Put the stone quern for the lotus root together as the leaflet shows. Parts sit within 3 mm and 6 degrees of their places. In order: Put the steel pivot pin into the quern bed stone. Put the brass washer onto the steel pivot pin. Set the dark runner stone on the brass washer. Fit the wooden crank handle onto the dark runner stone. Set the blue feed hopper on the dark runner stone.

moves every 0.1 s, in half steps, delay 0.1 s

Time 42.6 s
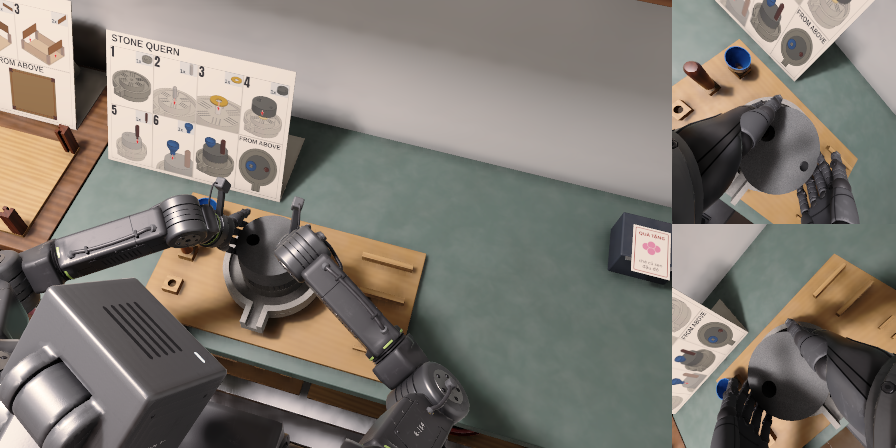C558 R474758403427549547564573523024t547587563i522620582m504628587r485623580l466603572e537733318 L472758403588547497538426445025t547413563i522379581m504371585r485376579l466397571e374724358

R468508501m494490509 L533508485
R467504503i500500498 L534502484
Ri501501500m494490509 Lr502528522
Lm495512511
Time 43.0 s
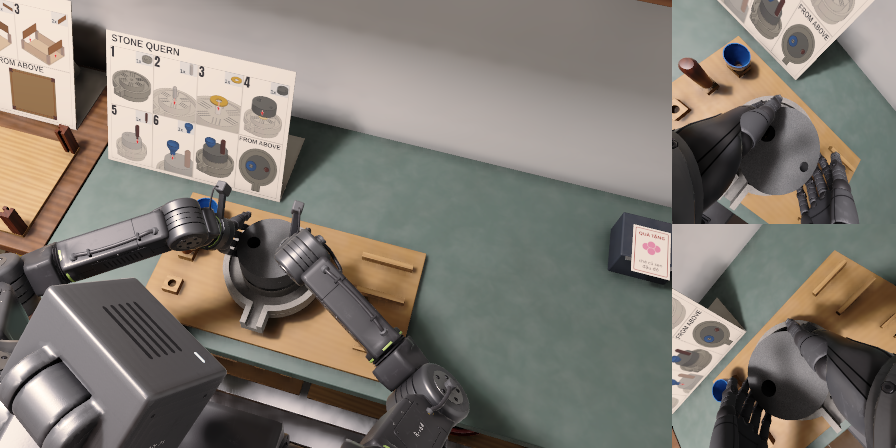C558 R474761403427549547564573523025t547587563i522621580m504628586r485623580l466603572e538733318 L472760403588547497538426445025t547413563i522379581m504372586r485376579l466397572e375724357

hold
Rm494491509 Lr502529522l508515512
hold
Rm494491509
Rm494491509
Rm494491508
Lm495511511
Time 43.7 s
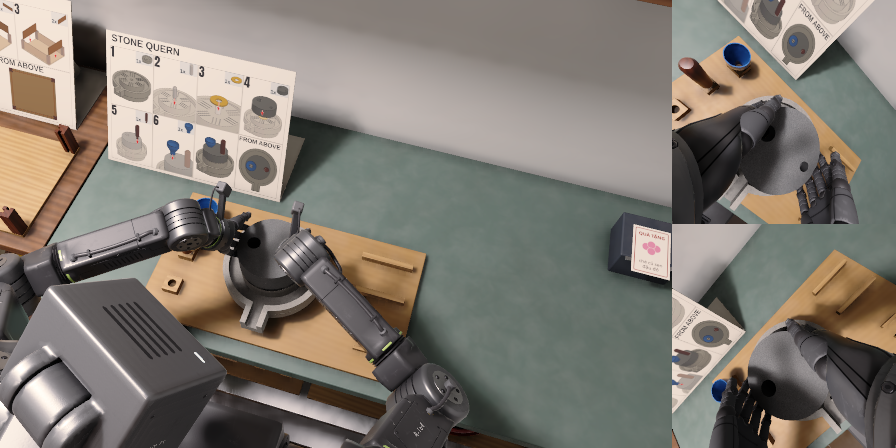C558 R474761403427549547564573523025t547587563i522620581m503628586r485623580l466603572e538733318 L472760403588547497538426445025t547413563i522379581m504371586r485376579l467397572e375725357

Rl507488510
Ll508515513
Rr504472521 Lm495511510
R468490501508498514500 L532492483497502482500
R467490500509496513500l507487511 Ll507514512
R467492500 L532494483498502480500m494511510
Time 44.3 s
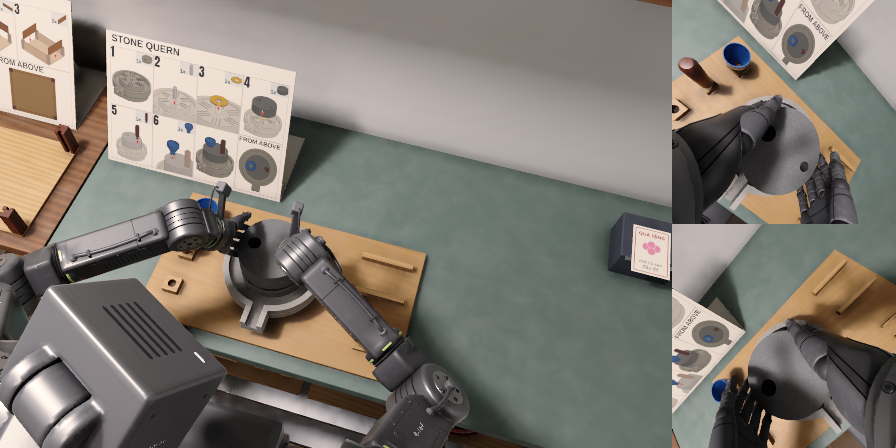C558 R474761403427549547564573523025t547587563i522620581m503629586r485624579l467603571e538733318 L472760403588547497537426445025t547413563i522379581m504372586r485376580l467397572e375725357

R467494500 L532494483
R468496501508498514500l507487512 L533496481499502483500
R467498503508498514500 L532498483
R467498503m495492509 L532500483m495510510l507514511
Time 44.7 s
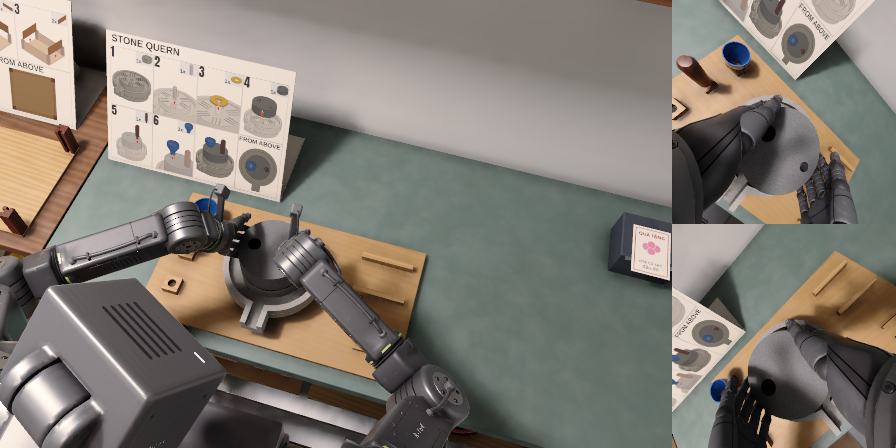C558 R474762402427549548565572524025t547587563i522620581m503629586r485624579l467603571e538733317 L472761403589546498537426444025t547413563i522379581m504372586r485376580l467397572e374725356

R475500503 L527502487
R485506502m495491509 L519506493m494510509
R495506504 L508506498495502482500m494509509
R502506501m496492508l505488510 L502506501m494509508l507512510
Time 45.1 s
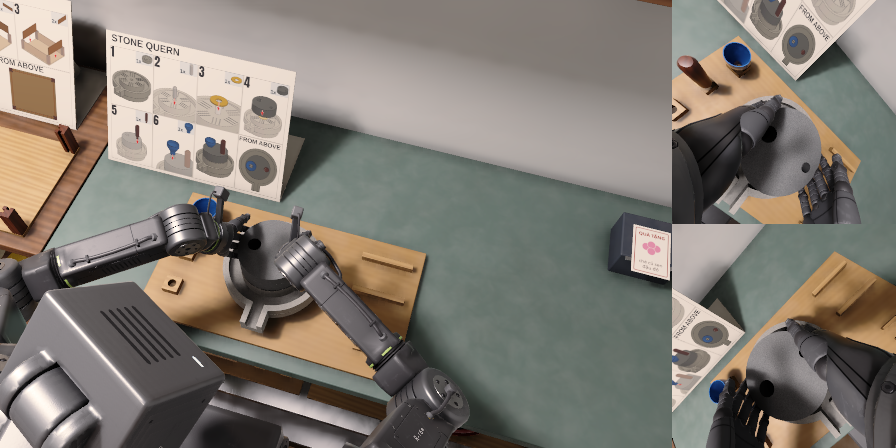C558 R475762402427549548565572525024t547587563i522620581m503627588r487621583l468601574e538733316 L471762403589545498537426443024t547413563i522379581m504374589r486379583l468400575e374725356

R510504499m496495505l504488509 L493504503m494509508l506510508
R515502495m497496503r501476516l504490507 L490502505m496507505l505508507
R522494495m498499501l503493505 L483494504l504507505
R529482492m502503496r499480513l502496503 L478482505m498502501r499517510
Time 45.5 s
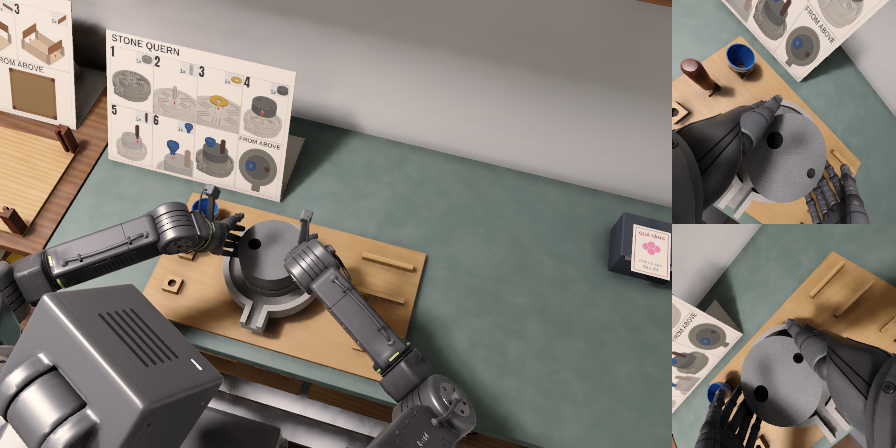C558 R479763401426547548563574526022t547587563i522620581m499622593r488612591l471592582e541734314 L468762404590543498534424444020t546413563i522379581m499381595r487388591l472408582e371725355

R530458490m504505495l501500500e536484487 L473458505m502496497r499513508l502501501e467474500
R527430487m504505495r500492505l497506496e537474497 L473430502m504492493r500508505l498496498e467464507
R522418488m502504496r500498501l496509492 L476418501m505492492r500503502l495491493
R517424492r500502498l496508493 L480426502m503494494r500498499l494491492
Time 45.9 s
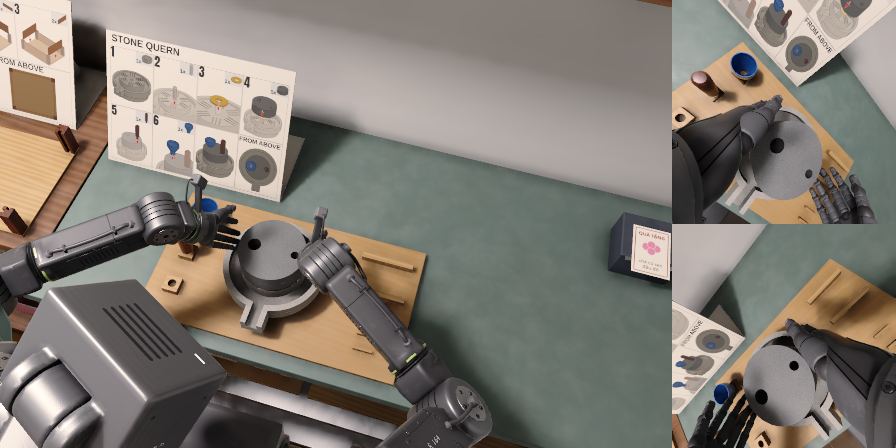C558 R483756400424544548561575527024t547587563i522620581m503627587r486601599l470595580e545732312 L464756406592540497532423445023t547413563i522379581m502376591r486398598l472407582e367722355

R512446496r499513491l498506494 L487446501m501496496r500485490
R508470498r499517487l498504496 Lr500483486l498496495
Rr499514488 L498484499r500487488l499497496
R502494497r500508492 Lr500494493
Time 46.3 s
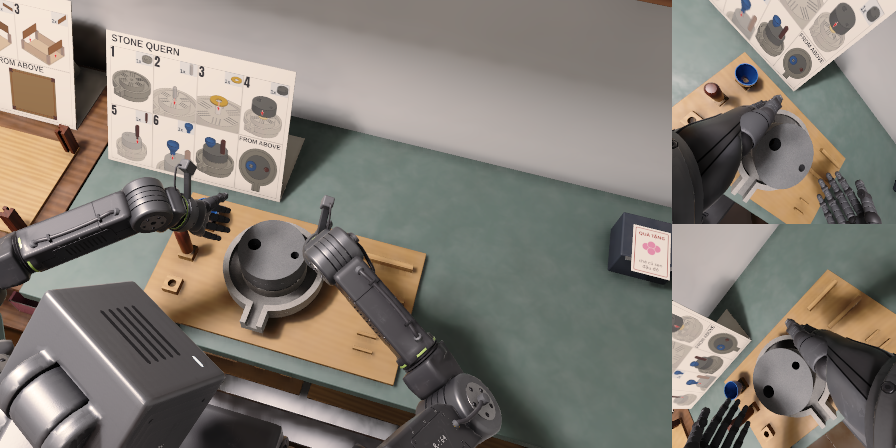C558 R485748400424543548560575527025t547587563i522620581m503629586r485617586l466603572e548729313 L462748406592539497531422445025t547413563i522379581m503371585r486381585l467398573e364718356

Rr500504496 L499496497
Lr500499499
Rr500501499
hold
L502500497
R502498497
hold
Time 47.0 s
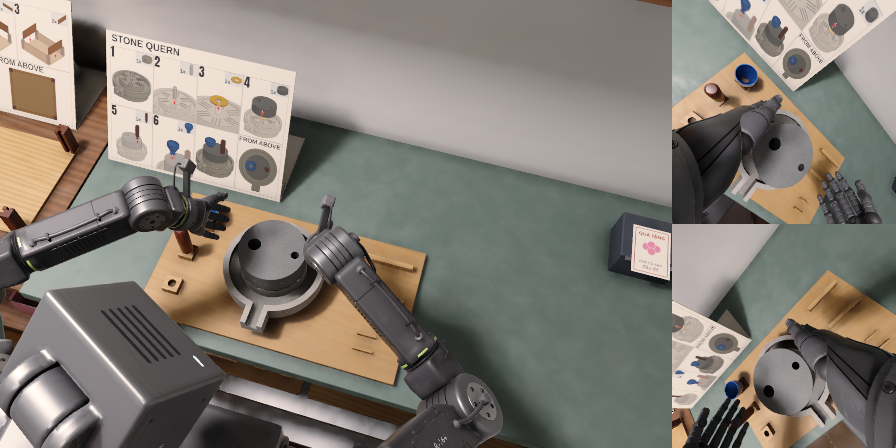C558 R485748399424543548560575527025t547587563i522620581m503629586r485622582l466603572e548729313 L462747406592539496531422445025t546413563i522379581m503371585r485379582l467397571e364718356

hold
hold
L501498498
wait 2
Lt509506503i500504505m500502502r500501501
Lt519527517i499512512m501511510r500517513l500506506
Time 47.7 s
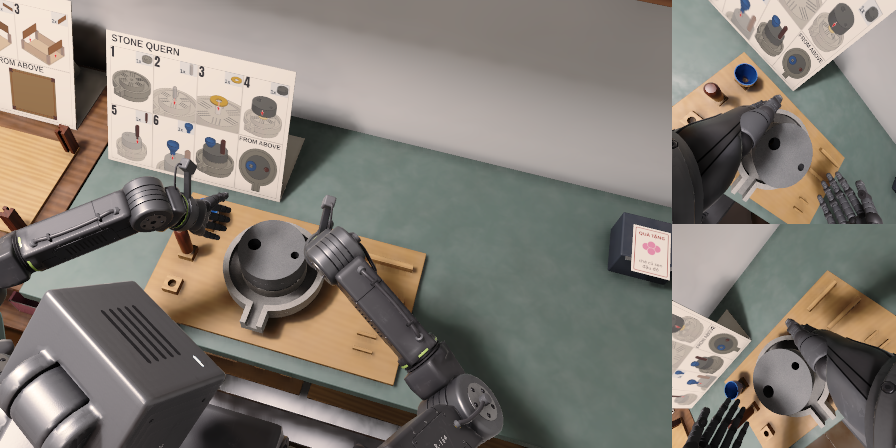C558 R485748399424543548560575527025t547587563i522620581m503629586r485622582l466603572e548729313 L462747406592539496531422445025t546413563i522379581m503371585r485379582l467397571e364718356

Lt512552532i498524519m502523516r503560516l505535516
Lt483572538i498525517m502533516r506582487l513563500
Lt451572525i499516510m501525510r505562462l514559473
Lt458548510i499510505m500516504r503526459l504534467
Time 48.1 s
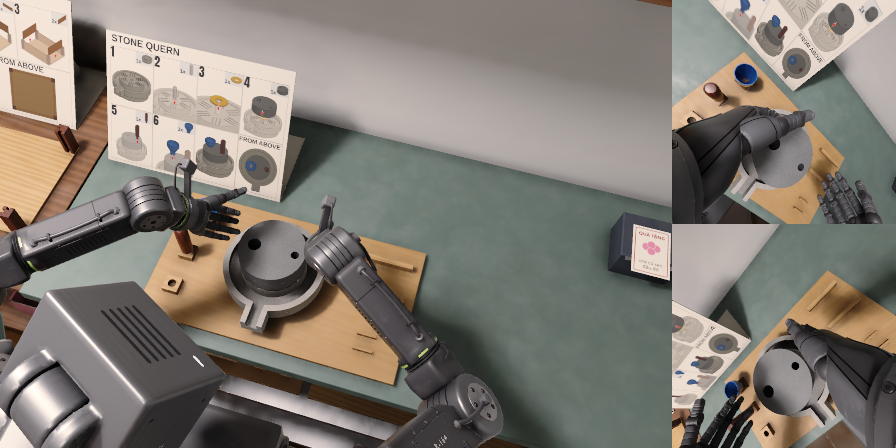C558 R485748399424543548560575527025t547587563i522620581m503629586r485622582l466603572e548729313 L462747406592539496531422445059t553474600i520404601m505400604r490455587l477449582e364718356

Lt472525499l504508478
Lm500503500l503500492
R502500497501498498500 L497500498502500501500t494497500i500503501m500504500l502499496
R507502493506496494500 L485502498507498504500t497489501i500508501m500509500
